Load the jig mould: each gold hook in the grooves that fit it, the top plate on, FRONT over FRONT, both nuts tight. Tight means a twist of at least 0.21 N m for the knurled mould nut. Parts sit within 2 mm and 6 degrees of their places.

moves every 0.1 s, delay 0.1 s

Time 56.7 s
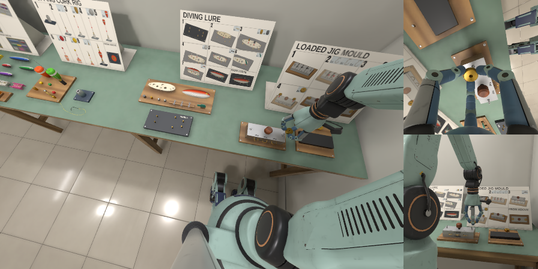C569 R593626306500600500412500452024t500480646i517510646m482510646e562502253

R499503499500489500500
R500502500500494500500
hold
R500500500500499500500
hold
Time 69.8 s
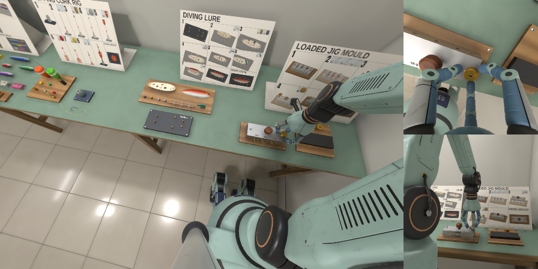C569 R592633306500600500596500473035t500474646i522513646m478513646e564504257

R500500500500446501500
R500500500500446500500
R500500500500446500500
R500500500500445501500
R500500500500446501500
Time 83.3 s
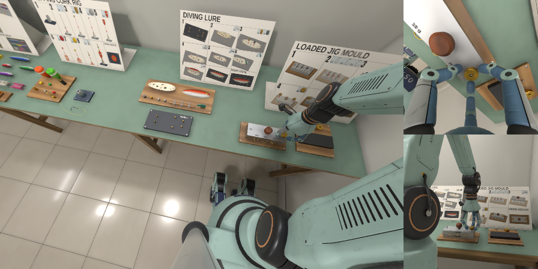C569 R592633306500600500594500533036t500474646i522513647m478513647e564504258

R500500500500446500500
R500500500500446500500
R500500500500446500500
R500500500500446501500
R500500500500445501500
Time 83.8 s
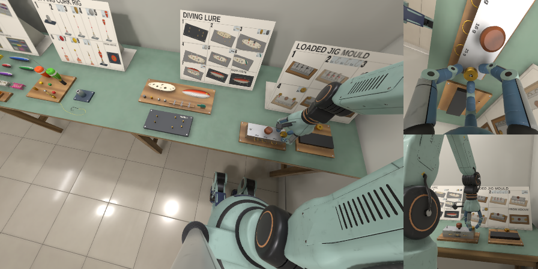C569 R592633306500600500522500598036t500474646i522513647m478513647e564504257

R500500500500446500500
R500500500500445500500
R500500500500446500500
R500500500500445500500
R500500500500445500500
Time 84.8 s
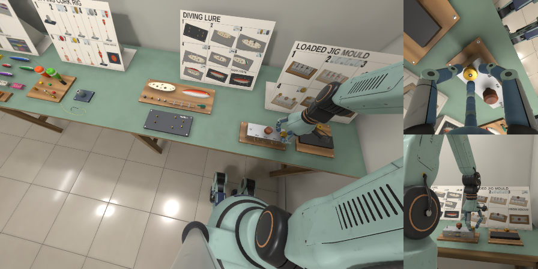C569 R592633306500600500404500473034t500475646i522512647m478513647e564504258

R500500500500468500500t500505500i496498500m504497500
R500500500500488500500t500503499i496498499m504498498
Rt500513494i483490491m518490490
Rt500523487i472483480m529484479
R500500500500504500500t500524486i471482478m531483477
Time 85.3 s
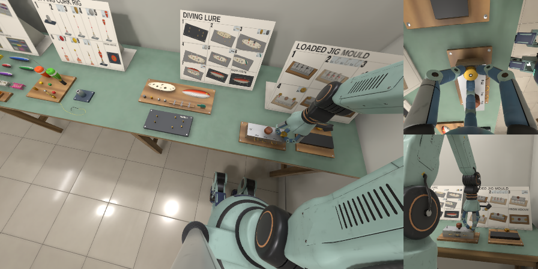C569 R592633306500600500427500431023t500480646i517510646m483509646e564504258

R500500500500522500500m530484478
R500499499500542500500t500525486i470481477m531483477
R500499499500551499500t500526484i468481475m531482475
R500499499500552499500
R500499499500552500500
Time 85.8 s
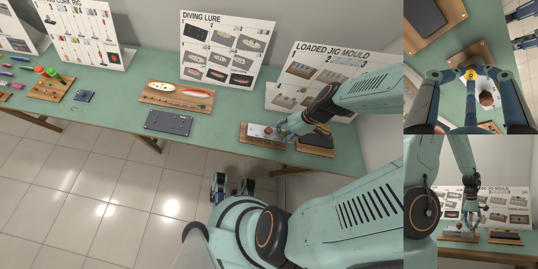C569 R592634306500600500403500476021t500481645i516510646m485509646e564504258

R500499499500552500500
R500499499500553500500i468480474m532481474
R499499499500552500500t500526484
R499499499500553500500
R499499499499552500500
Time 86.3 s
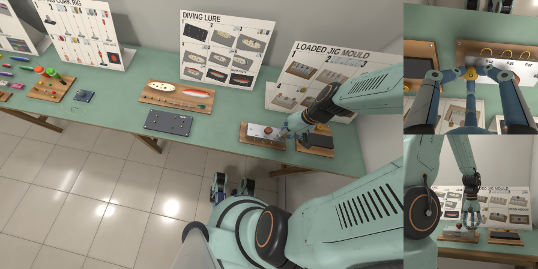C569 R592634306500600500426500568021t500482645i516510645m485509645e564504258

R499499499499552500500
R499499499500553500500
R499499499500552499500
R499499499500552499500
R499499500500553500500
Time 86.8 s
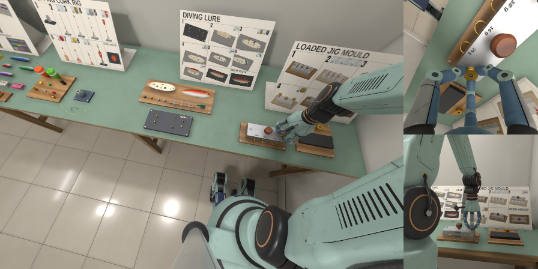C569 R592634306500600500525500597021t500482645i516510645m485509645e564504258

R499499500500553500500
R499499500500552500500
R499499500500552500500
R499499500500549500500
R499499500500545500500
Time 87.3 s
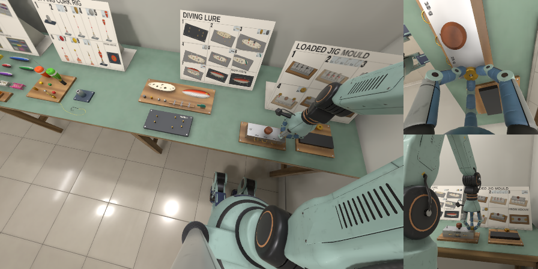C569 R592634306500600500591500542021t500482645i516510645m485509645e564504258

R499499500500540500500
R499499500500535500500
R500499501500531500500
R500499501500527499500i465483473m528478475
R500499502500525499500
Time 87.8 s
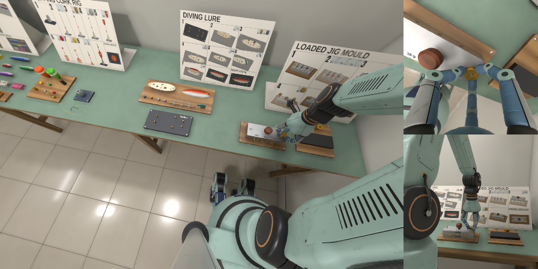C569 R592634306500600500596501473021t500482645i519507646m488512645e564504258

R500499501500522500500i462486473m526475476
R500499501500520500500i462488473m525473475
R501499501500518500500i462490473m523471475
R501499501500516500500
R500499500500513500500i461491473m523470475
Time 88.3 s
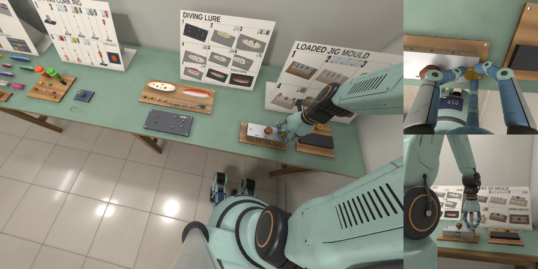C569 R592634306500600500578500437021t500482645i519504645m490514645e564504258

R500499500500508500500t501526484i461492474m522469475
hold
Rt501526484i460493474m522467475
hold
Rt501526484i460494474m521466474
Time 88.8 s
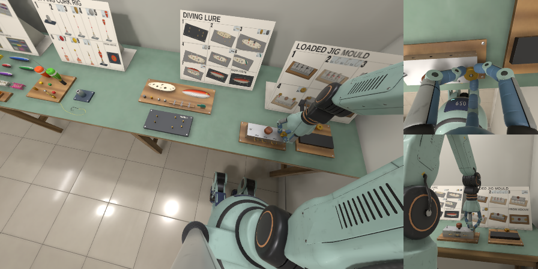C569 R592634306500600500570500429021t500482645i519504645m490514645e564504258

hold
R500498500t501526484i460495474m522465474
Rt501526484m522465473
Rt501526484i460495474m522465473
Rt501526484i460495474
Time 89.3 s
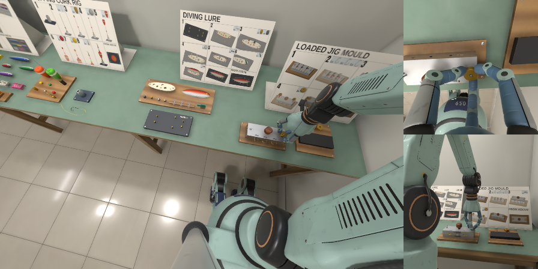C569 R592634306500600500570500429021t500482645i518506645m488513645e564504258

Rt502527484m522465472
Rt502527484i460495474m522464472
R500498499500505500500t502527484i460495474
R500498499500511500500t502527484i461495474
R499498499500516499500t502527484
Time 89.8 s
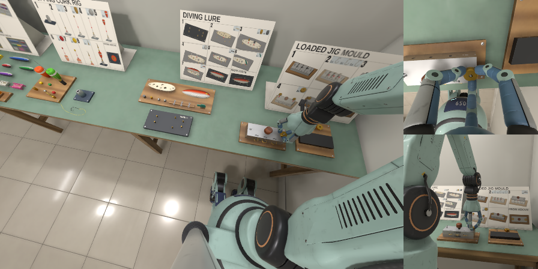C569 R592634306500600500569500427021t500481645i516508645m486511646e564504258

R499499499500517499500t502527483i463494475
R499499499500513500500t502527483
Rt502527483m523465471
Rt502527483
Rt502527483m523464471
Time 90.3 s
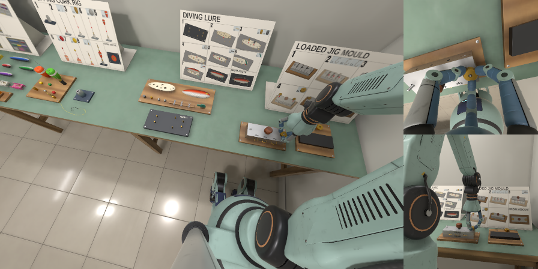C569 R592634306500600500553500415021t500481645i516508645m486511646e564504258

Rt502528483
R499498500500500500500t501515493i479496490m516480487
R499498500500497500500t500501500i499500500m501500500
R499499500500496500500t500498500i502501500m498501500
Rt500496500i503502500m496501500
Ri501502499
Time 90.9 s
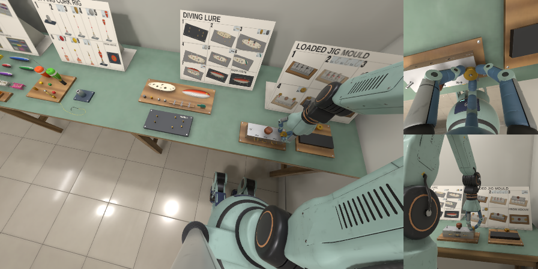C569 R592633306500600500557500418026t500479646i519509646m485514646e564504258

hold
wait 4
R500501499
hold
R500500500
hold
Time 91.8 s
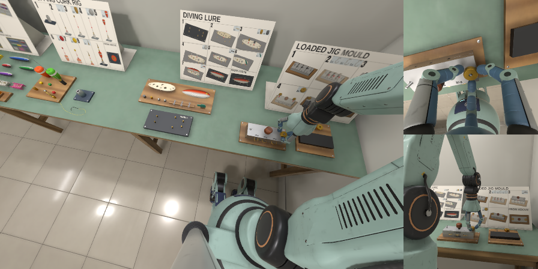C569 R592634306500600500557500418030t500477646i520511645m482513646e564504258

R500499500i501501500m499501500
R500495500
R501490500500498500500t500499500m497501500
R504484501500491500500t500498500i502501501m496500500
R510481503500483500500t500497500i502502501
R522485506500473500500i502502501
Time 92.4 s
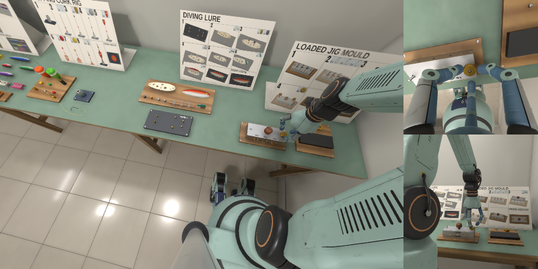C569 R594627306500600500567500426034t500475646i521512646m478514646e563502254

R533490509500464500500t500498501
R539495510500457501500i501501501
R540499510500454501500
R541501510500452500500m499500500
R540501510500451499500
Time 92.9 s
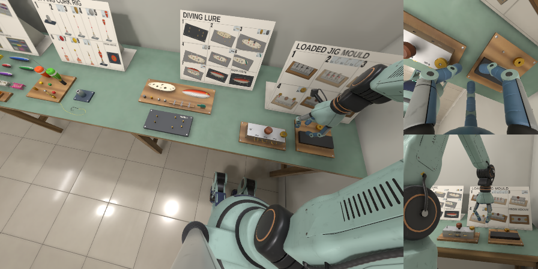C569 R612624311499600500599501487038t500473647i523514647m477514646e569505259

R540502510500450499500
R540503510501450500500
R540506510501450500500
R538510510500450500500
R532513508500450500500
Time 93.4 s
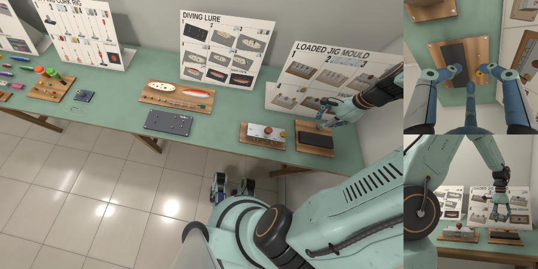C569 R634626316499600500569500572038t500473647i523514647m477514646e581513266

R525514506501452500500
R517515504501455499500
R510515502500460499500
R505511501500468500500
R502508501500477500500
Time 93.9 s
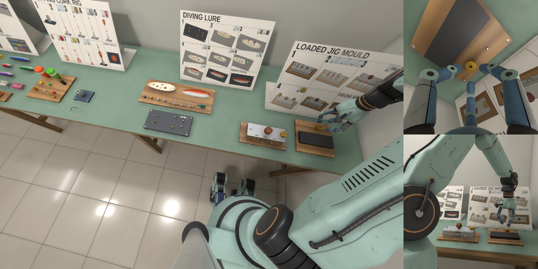C569 R644635319499600499489500599038t500473647i523514647m477514646e591522272

R501505500501486499500
R500504500501492500500
R500502500500496500500
hold
hold
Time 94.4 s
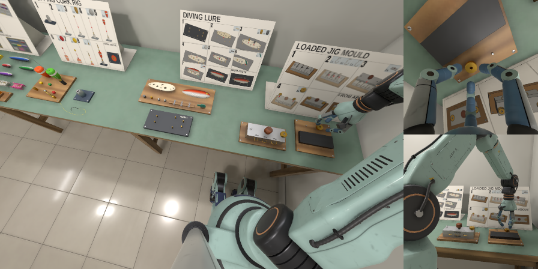C569 R645636319500600500474500597038t500473647i523514647m477514646e592523273

hold
R499507500
R499514500
R499515500
R500512500
R500509500
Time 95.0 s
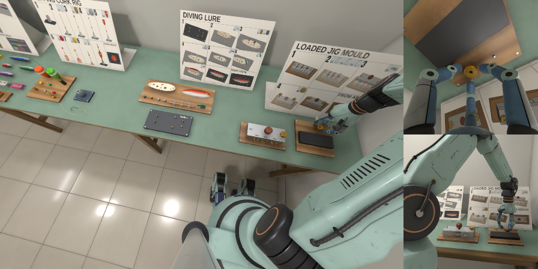C569 R644641319500600500474500597038t500473647i523514647m477514646e593524274

R500506500
hold
hold
Rt500505500i495497500m504498500
hold
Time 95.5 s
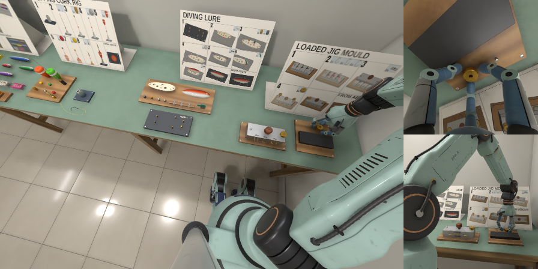C569 R644644319500600500474500597037t500474647i522513647m477513646e594526275

Rt500506500i495497500m504498500
Rt500505500i496498500m504498500
Rt500501500i499499500m500499500
Rt500504498i494496497m504497498
Rt500503498i495497497
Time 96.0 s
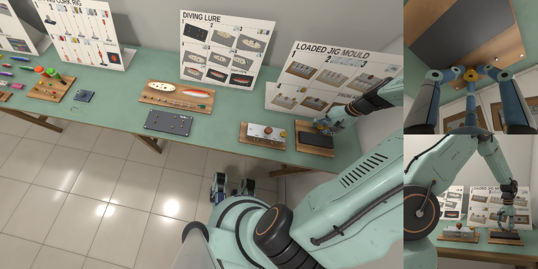C569 R644644319500600500474500597027t500479647i518511647m481511646e594526275

Rt500504499i495497498
Rm504498499
hold
hold
hold
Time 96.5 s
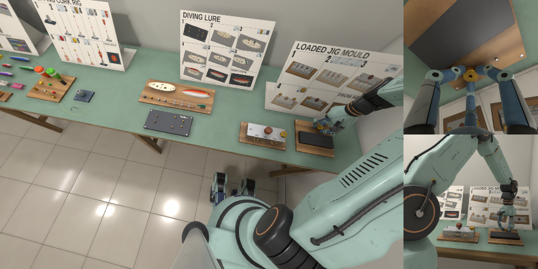C569 R644644319500600500474500597025t500480647i517510647m481510646e594526275

R500497501
R500493501
R500488500
R499484499500499500500
R494477499500494500500t500504498m505498498
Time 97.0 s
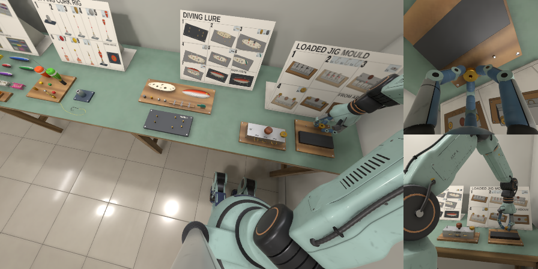C569 R644640319500600500474500597025t500480647i517510647m481510646e593524274

R487472499500488500500i495496498
R474472499500481500500t500505498m505497498
R462475498500474501500t500504498
R455480497500470501500
R452486496499467500500
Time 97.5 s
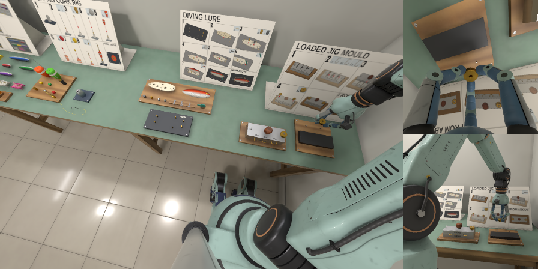C569 R631626318500600501443500582024t500480646i517510647m482511646e583515268

R450491496499465500500
R450495497500465501500
R450497497500466501500
R450498497500466501500
R449499496499465501500
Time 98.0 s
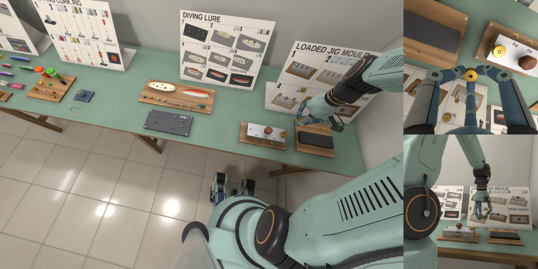C569 R603623316501600500405501531024t500480646i517510647m482510646e568506260

R450500497499465501500
R451500497500465501500
R450500497500465501500
R450500497500466501500
R451501497500466501500
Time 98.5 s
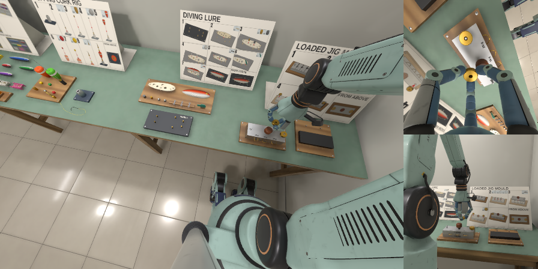C569 R573623314501600500409501459024t500480646i517510647m482510646e557501252

R458503497500466501500
R468506498499466501500
R479508499499468502500
R487509499500472502500
R493508499500478501500
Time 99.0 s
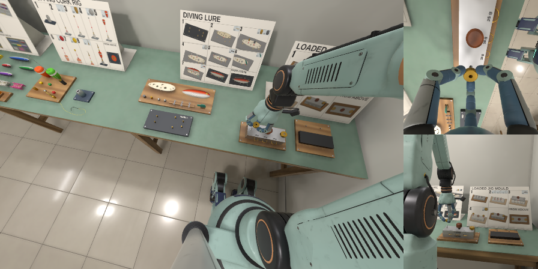C569 R558625313500600500444500417024t500480646i517510647m482510646e555501252

R497506500500484500500
R499503501500490500500
R500501500500495501500
hold
hold
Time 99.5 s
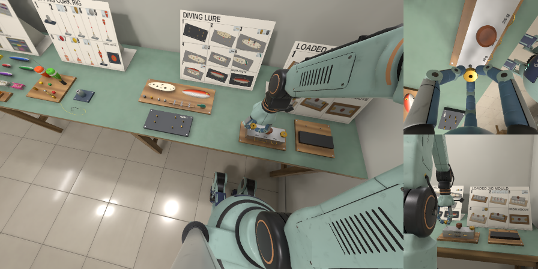C569 R556628313500600500464500407024t500480646i517510647m482510646e555501254

hold
R501502500
R501505500
R501505500
R500504500
R500504500
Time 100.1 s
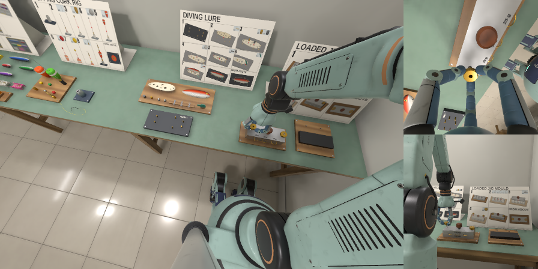C569 R557629313500600500464500407024t500480646i517510647m482510646e555502255

R500504500
hold
R500500500501499499500
R500500500
R500500500500500500500
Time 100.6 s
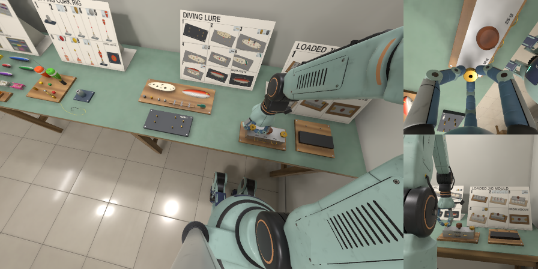C569 R557631313500600500465500406024t500480646i517510647m482510646e555502256

hold
hold
R500502500
R500504500
R500505500t500504499i494497497m505497498
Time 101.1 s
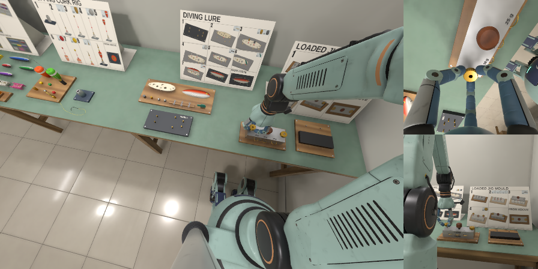C569 R557631313500600500465500406024t500480646i517510647m482510646e555503257

R500504500
R500503500
R500502500500504500500
R500501500500522500500
R500501500500542500500
